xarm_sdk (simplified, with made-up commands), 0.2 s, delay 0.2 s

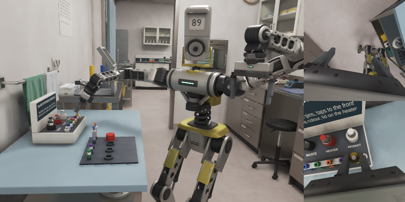R 439 -534 917, 41 -37 -84, -67 -74 0, 28. L 325 397 1119, 0 0 -100, 0 -100 0, 110. Base. Camera 1135 682 1268, -72 -66 -21, -68 74 3
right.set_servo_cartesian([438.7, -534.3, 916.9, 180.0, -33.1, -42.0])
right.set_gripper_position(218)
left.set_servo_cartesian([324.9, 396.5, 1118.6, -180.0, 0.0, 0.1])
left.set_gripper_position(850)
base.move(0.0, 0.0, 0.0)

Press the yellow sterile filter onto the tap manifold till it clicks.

right.set_servo_cartesian([437.4, -534.1, 893.4, 180.1, -31.6, -42.1])
right.set_gripper_position(0)
left.set_servo_cartesian([324.8, 396.7, 1118.9, -180.0, 0.0, 0.1])
base.move(0.1, 0.0, 0.0)
